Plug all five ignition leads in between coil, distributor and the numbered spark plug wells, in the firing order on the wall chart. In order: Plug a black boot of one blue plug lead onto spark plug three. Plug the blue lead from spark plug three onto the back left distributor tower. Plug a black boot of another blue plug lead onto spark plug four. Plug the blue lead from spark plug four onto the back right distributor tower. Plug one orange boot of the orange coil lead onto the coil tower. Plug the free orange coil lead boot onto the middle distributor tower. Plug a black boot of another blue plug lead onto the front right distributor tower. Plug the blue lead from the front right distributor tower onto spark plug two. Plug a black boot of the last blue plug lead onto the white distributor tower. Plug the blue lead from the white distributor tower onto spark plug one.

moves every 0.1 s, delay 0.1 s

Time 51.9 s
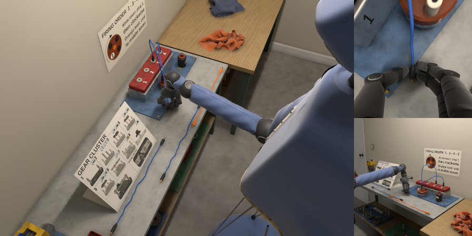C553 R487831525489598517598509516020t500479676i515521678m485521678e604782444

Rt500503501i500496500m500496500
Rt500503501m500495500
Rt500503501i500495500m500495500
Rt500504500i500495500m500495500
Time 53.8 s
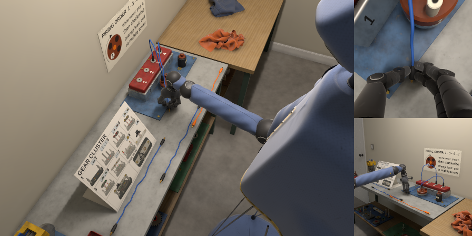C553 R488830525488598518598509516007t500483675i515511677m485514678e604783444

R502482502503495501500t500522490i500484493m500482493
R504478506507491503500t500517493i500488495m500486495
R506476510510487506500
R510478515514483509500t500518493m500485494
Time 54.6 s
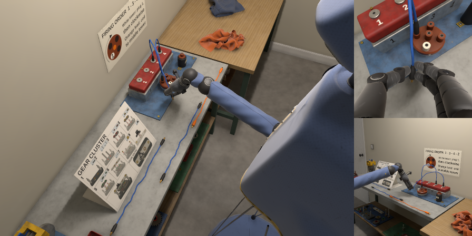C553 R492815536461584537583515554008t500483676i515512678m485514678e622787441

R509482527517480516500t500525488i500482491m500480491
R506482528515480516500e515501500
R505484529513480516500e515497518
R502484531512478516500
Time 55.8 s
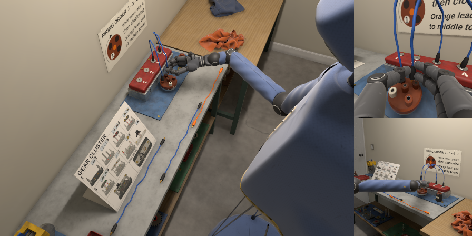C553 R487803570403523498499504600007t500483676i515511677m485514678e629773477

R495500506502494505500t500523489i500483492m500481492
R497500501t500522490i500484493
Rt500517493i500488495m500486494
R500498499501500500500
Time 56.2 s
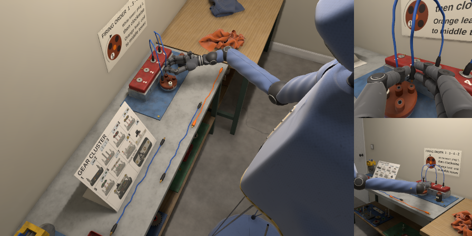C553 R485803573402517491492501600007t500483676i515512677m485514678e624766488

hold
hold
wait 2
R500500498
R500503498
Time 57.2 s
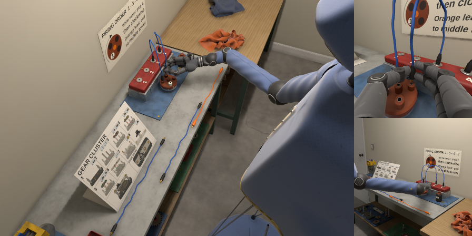C553 R485807573402518491492501600008t500483676i515512678m485514678e623765488

R500502498
R500501498
Rt500519492i500486494m500485494
hold
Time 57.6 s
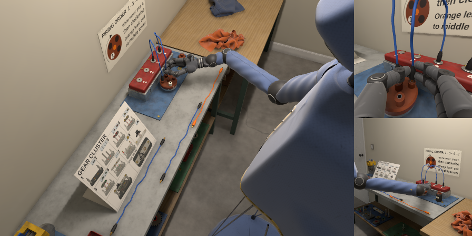C553 R485809572402518492492501600008t500483676i515512678m485514678e623765488

Rt500521490i500485493m500483493
Rt500524489i500483492m500481492
R500500499t500525488i500482491m500480491
R500503499
R500506498
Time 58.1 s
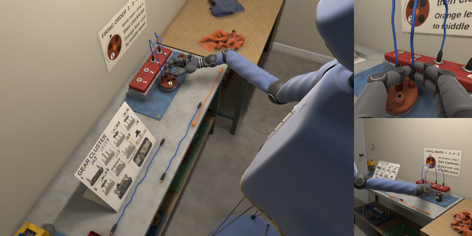C553 R485809573402518492492501600007t500483676i515512678m485514678e623765489

R500508498
R500509498
R500511498
R500512498
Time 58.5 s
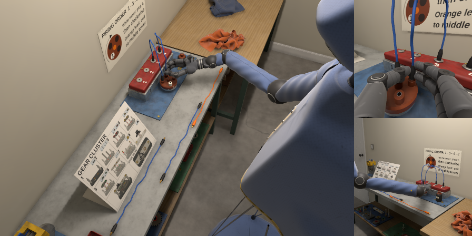C553 R485811573402517491491501600007t500483676i515512677m485514678e622765489

hold
hold
R500503498500500498500
R500497498
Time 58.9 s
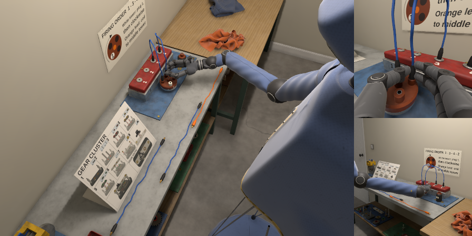C553 R485812572402517491491500600007t500483676i515511677m485514678e622764490

R500497498
R500497498
hold
hold
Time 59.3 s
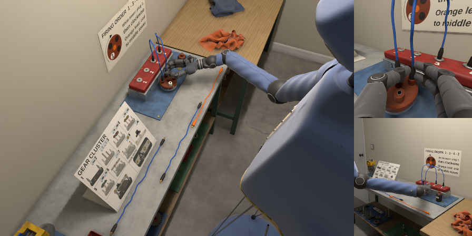C553 R485811572402518491491501600007t500483676i515511677m485514678e623765489

Rt500522489i500484493m500482492
R500499499t500511495i500494497m500492496
Rt500499499i500505500m500503499
Rt500495500i500509500m500507500
Rt500494501i500510501m500507501
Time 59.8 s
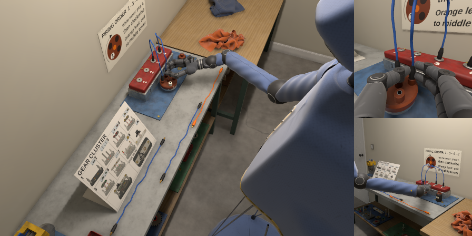C553 R485811572402518491491501600011t500482676i515514677m485516677e623765489

Rt500495501i500507501
R500498498t500498501i500502501
R502496498m500501500
R506495499t500501500m500499500
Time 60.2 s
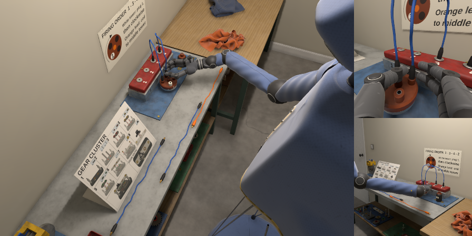C553 R485811573402518491491501600022t500477677i515522678m485521678e623765489

R512493501501499500500m500499500
R518492502502498499500
R525493507505494496500
R529496510508491493500
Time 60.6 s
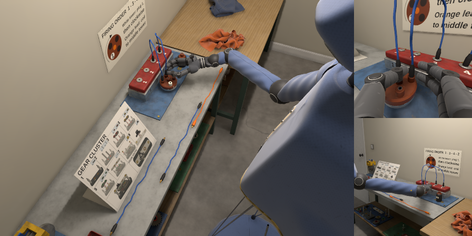C553 R491809573403520490489499599021t500477677i515521678m485521678e628764491

R534500517511487490500
R536506518513485488500e509450556
R539508521514484485500e506444555
R541510520515485482500e502447548
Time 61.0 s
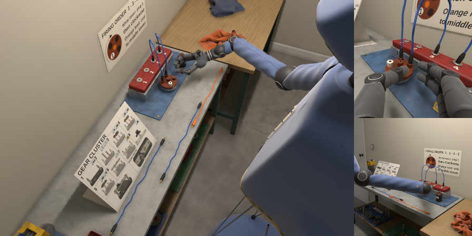C553 R505812580409536477471485594021t500478677i515521678m485521678e634748510

R540510519516486481500e504450542
R539509517517486480500e508453537
R540509515517487479500e509461529
R539507513517488479500e508470521
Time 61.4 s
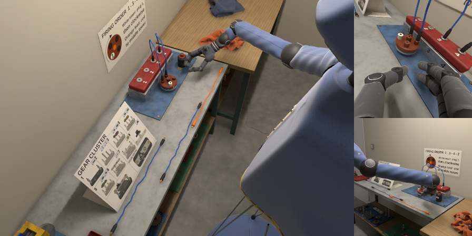C553 R520817588425560473451476584021t500478677i515521678m485521678e639734521

R539505510517489479500
R540503508516489478500
R541500506515489478500
R541498504514488478500
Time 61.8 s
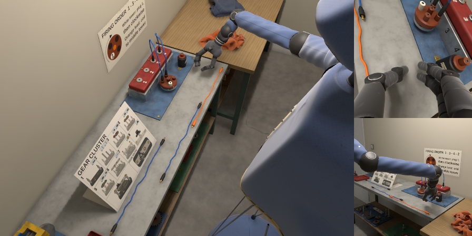C553 R537821593450585480431476568021t500478677i515521678m485521678e647725527

R542495503513488478500e505475513
R542492501512488479500e506467517
R538492500510489481500e504464517
R532492499508491483500e498468515
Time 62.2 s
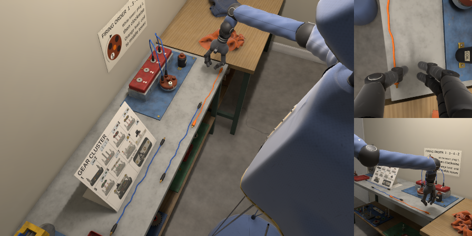C553 R558820596484598494414489549021t500478677i515521678m485521678e654710534

R522493499505494488500e494478511
R514495499503496492500e493486507
R507497499
hold
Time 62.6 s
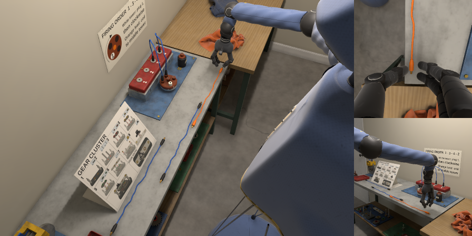C553 R567819596499600500409499542021t500478677i515521678m485521678e654703537

hold
hold
hold
R500498498
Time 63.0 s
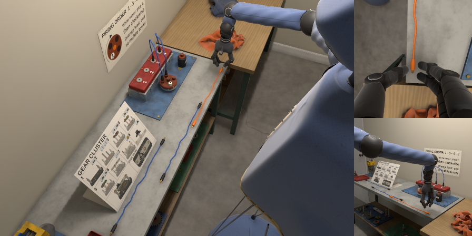C553 R567819596500600500409500542021t500478677i515521678m485521678e654703537

hold
R500498498
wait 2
R500502498
R499507497
R499514497
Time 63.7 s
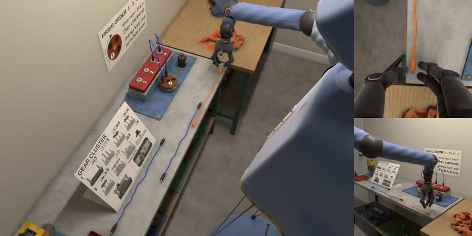C553 R567820596500600500409500542021t500478677i515521678m485521678e654703537

R499518498
R499520498
R499518498501499500500
R500515497
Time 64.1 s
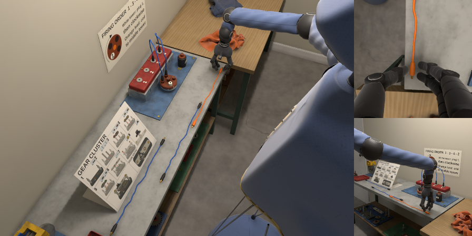C553 R567829595500600500409500541021t500478677i515521678m485521678e651708536

R501510498
R500506498
R500503499500500500500
Rm500501500
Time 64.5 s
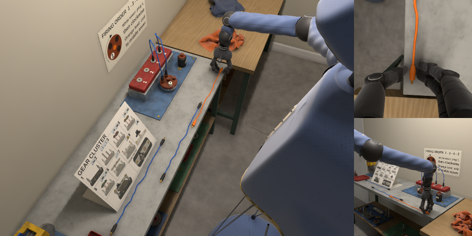C553 R567832595500600500409500541021t500477677i515521678m485520678e650709535

hold
Rt500505500i500495500m500495500
hold
Rt500505500i500495500m500495500
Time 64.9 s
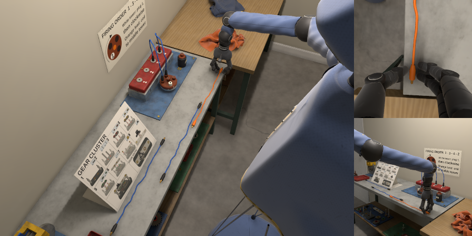C553 R567832595500600500409500541015t500480677i515518678m485518678e649709535

Rt500505500i500495500m500495500
Rt500505500i500495500m500499500
Rt500501500i500495500
Rt500502499i500499499m500499499
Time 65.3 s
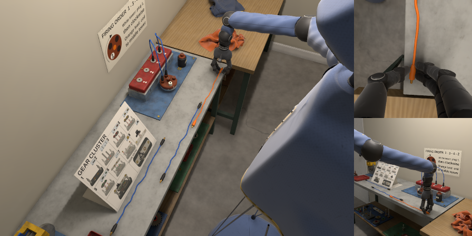C553 R567832595500600500409500541010t500482677i515514679m485516679e649709535

Rt500511496i500493497m500491497
Rt500520491i500487494m500484494
Rt500527487i500481491m500479491
Ri500481491
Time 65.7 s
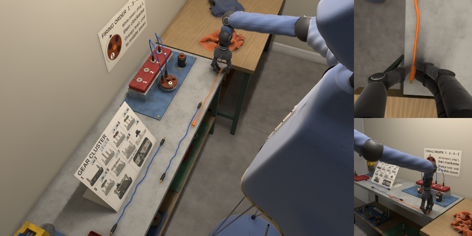C553 R567832595500600500409500541007t500484676i515512678m485514678e649709535

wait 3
R499501498
hold
hold
R499498498
R499494498
R497487499499502502500
R494481501498504503500
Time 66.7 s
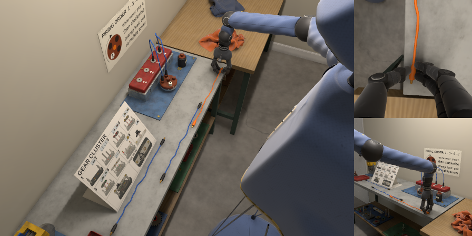C553 R566832595500600500409500541006t500484676i515512677m485514678e650709535

R488478503495508506500
R481478505492512510500
R475480508490516514500
R470483509488519517500
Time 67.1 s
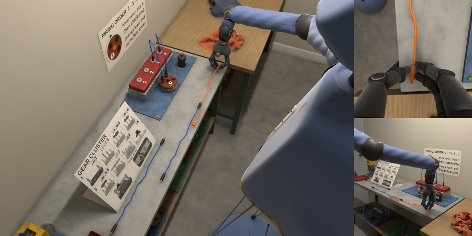C553 R560823597488599492415494553006t500485676i515512677m485514678e649708536

R469484508488520519500
R470483507488520521500
R473481506489520523500
R474479505490520524500
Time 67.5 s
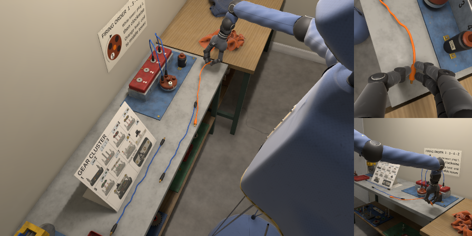C553 R548818601463591483434487574006t500485676i515512677m485514678e648711535

R476478504491519525500
R475477503491518526500
R475477502491518527500
R474478502492518527500
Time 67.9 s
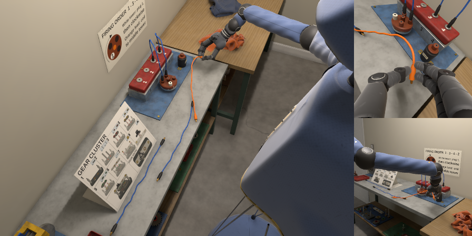C553 R535807604428568486465481592006t500485676i515512677m485514678e660724526

R473481502493518528500e511542469
R471484503493517528500
R469488504494517528500
R468492504495518528500
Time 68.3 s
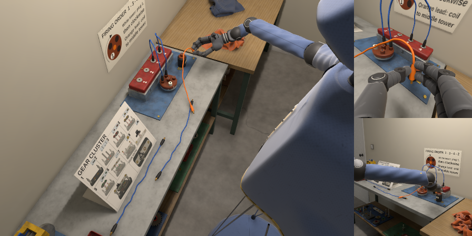C553 R523799606407536501495485599006t500485676i515512677m485514678e662741513

R470497504496517525500
R474500503497515522500
R481500502499511516500
R487501500500507511500
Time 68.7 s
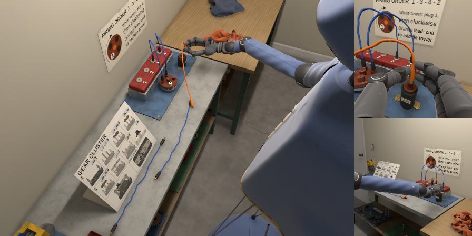C553 R512797609402505520519493598006t500485676i515512677m485514678e651757499

R494499500500504505500
R497499498500502502500
hold
hold
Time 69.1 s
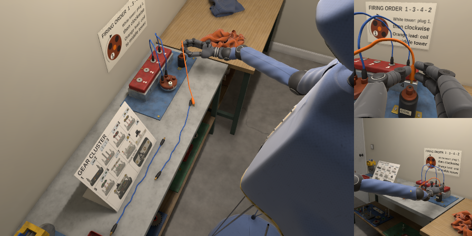C553 R510798610403498524524495597006t500485676i515512677m485514678e648759497

hold
hold
R500500498
R500503498499500500500
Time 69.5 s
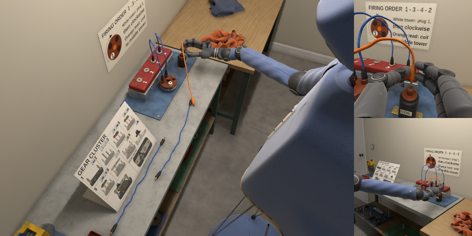C553 R510798610403498524524494597006t500485676i515512677m485514678e648759497

R499506498499500499500
R499507498
R499506498
R499504498
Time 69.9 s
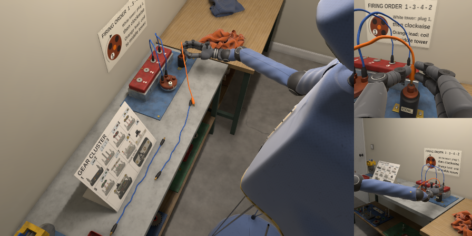C553 R509801609403499524524495597006t500485676i515512677m485514678e646759497

R500502498
hold
hold
hold
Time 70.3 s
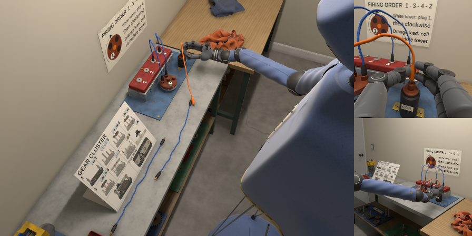C553 R509802609403499524524495597006t500485676i515512677m485514678e646759497

R500499498
R500497498
R500493498
R500489498
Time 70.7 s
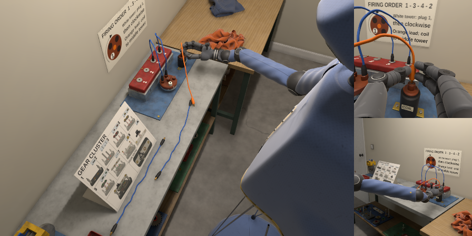C553 R509802609403499524524495597006t500485676i515512677m485514678e646759497

R500489498
R500492498
R500495499
R500496499
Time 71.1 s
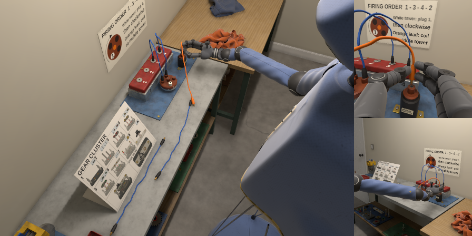C553 R509799609403499524524495597006t500485676i515512677m485514678e648760496

hold
hold
R501501499
R501504499
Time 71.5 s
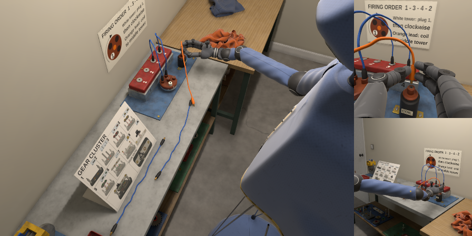C553 R509799609403499524524495597006t500485676i515512677m485514678e648759497

R501505499
R500505499
R500504499
R500502499
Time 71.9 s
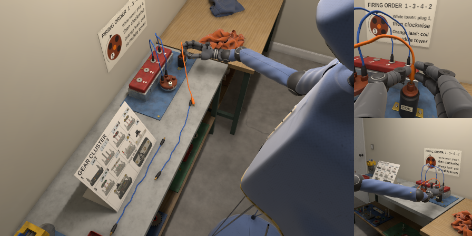C553 R510802610403499524524495597006t500485676i515512677m485514678e646759497

R500500499
Rt500523489i500483492m500482492
hold
Rt500521490i500484493m500483493
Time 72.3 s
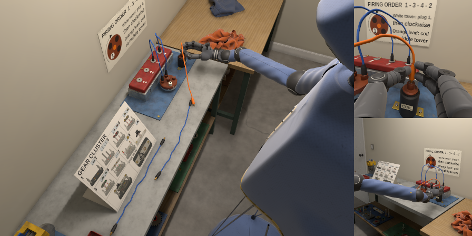C553 R510802610403499524524495597006t500484676i515512677m485514678e646759497

R500499498
R500502498t500523489i500483492m500482492
R500505499
R500507499t500524488i500481492m500481492
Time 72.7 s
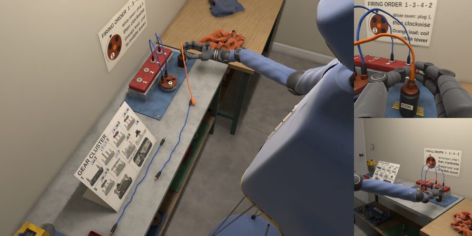C553 R510803610403499524524495597006t500484676i515512677m485514678e645759497

R500508499t500523489i500482492m500482492
R500510498t500522490i500483493m500483493
R500511498t500520490i500484493m500484493
R500509499t500519491i500486494m500485494
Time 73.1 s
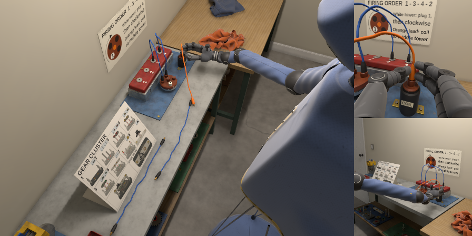C553 R510805610403498524524495597006t500484676i515512678m485514678e643758498

R500506499
R500501499
R500496499t500521490i500484493m500484493
R500495499
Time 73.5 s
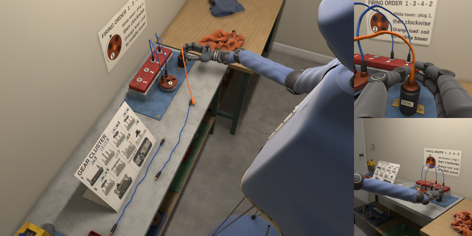C553 R510805610403499524524495597007t500484676i515512678m485514678e643758498

Rt500522490m500483493
hold
hold
Rt500520491i500486494m500485494
R499497499500500500500t500509496i500495497m500494497
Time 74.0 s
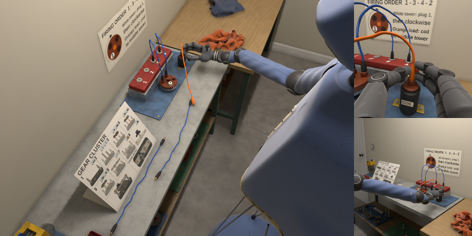C553 R510805610403500524524495597007t500484676i515512678m485514678e645759497

Rt500498500i500505500m500503500
Rt500494500i500509500m500507500
Rt500493501i500509501m500507501
hold
R501499498t500498500i500502500m500502500
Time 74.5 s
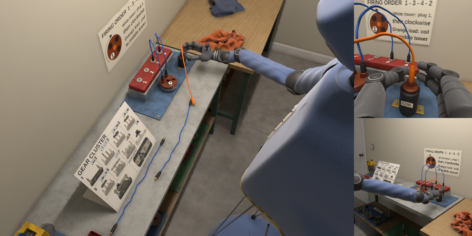C553 R509805610403500524524495597021t500477677i515521678m485521678e644759498

R503497497
R506496496t500501500
R511494493499501499500
R514494489499502498500
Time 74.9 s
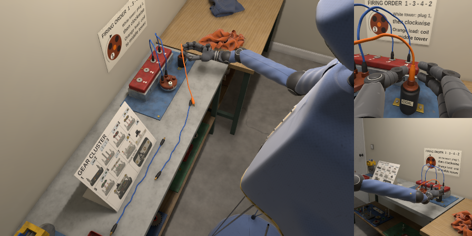C553 R512804609403500525525496597021t500477677i515521678m485521678e648760496

R516496481497505496500e528514478
R515497475495507494500e532519469
R513500468493510492500e531523459
R510503463491512490500
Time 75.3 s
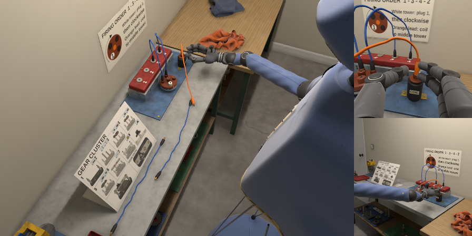C553 R518803602406509532532499595021t500478677i515521678m485521678e658765487

R508505461490514488500
R508504461490515487500
R507504460490515488500
R507505460489515488500
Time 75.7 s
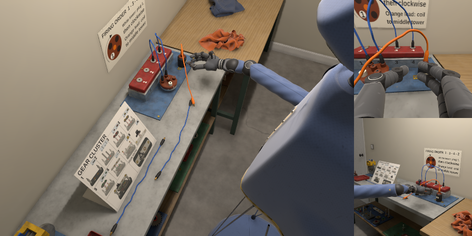C553 R523806584419533549553506585021t500478677i515521678m485521678e669776464

R505505460488515487500e500512470
R504504460488515487500e494511475
R502505459487515487500e488511478
R501505460486515487500e480511481
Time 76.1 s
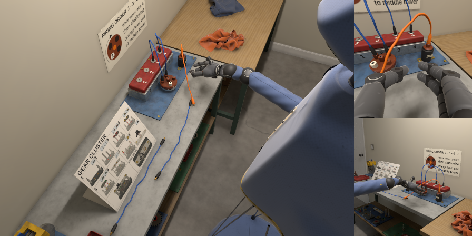C553 R526810568438555556571508570021t500478677i515521678m485521678e668781452

R499504460484515487500e474510485
R497504460483515488500
R496504461483515487500
R494504462483515487500
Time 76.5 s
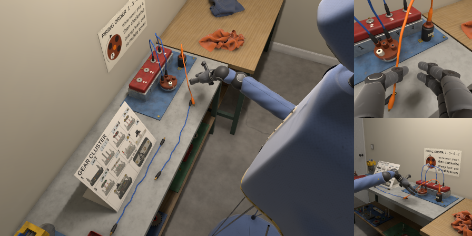C553 R526812552461576552586509551021t500478677i515521678m485521678e657785445

R492505463481515487500
R490506465481515487500
R489505468482513488500
R489505474485511490500
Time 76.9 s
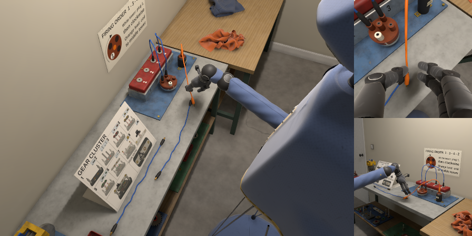C553 R525815539482591538595505532021t500478677i515521678m485521678e643787443

R491504482488508492500
R494502489492505494500
R497499495496503497500
hold
